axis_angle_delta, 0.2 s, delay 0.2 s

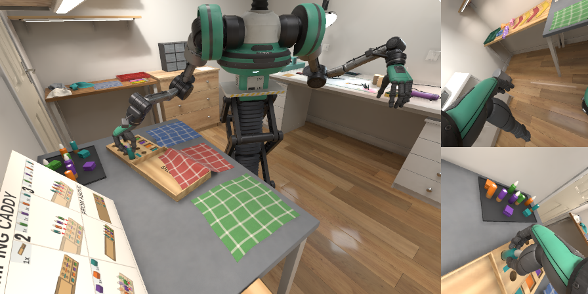R 164 -576 68, -5 6 -100, -27 -96 -4, 17, tips 15 29 124, 23 59 125, 5 63 125, -10 43 56, -22 42 51. L 240 503 221, 0 0 -100, -94 34 0, 96, tips 15 12 123, 21 -106 124, 4 -106 125, -13 -107 122, -28 -104 102. Base. Camera 940 -320 512, -84 14 -52, 18 98 -2

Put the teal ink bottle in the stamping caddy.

right position: 0.0 0.0 -0.4; gripper: 0.2; thumb: -0.1 1.5 -0.4; index: 0.0 -0.5 -0.1; middle: 0.0 -1.0 -0.4; ring: 0.0 -0.1 0.0; little: 0.1 0.0 0.0
left position: 0.0 0.0 0.0
base: 0.0 0.0 0.0
